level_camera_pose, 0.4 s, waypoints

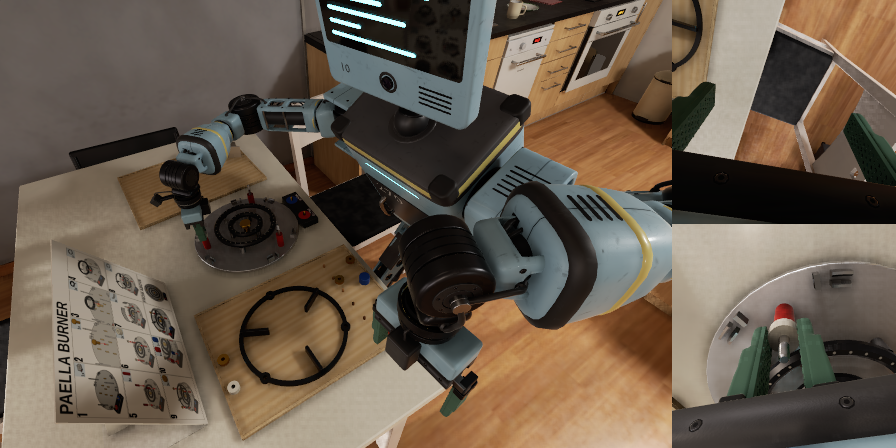R -403 743 735, 0 100 0, -30 0 95, 23. L 93 461 206, 0 100 0, 62 0 -79, 110. Base. Camera 815, -1 70 72, 100 1 0
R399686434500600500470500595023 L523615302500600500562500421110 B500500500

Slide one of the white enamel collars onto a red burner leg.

R399686434500600500470500595038
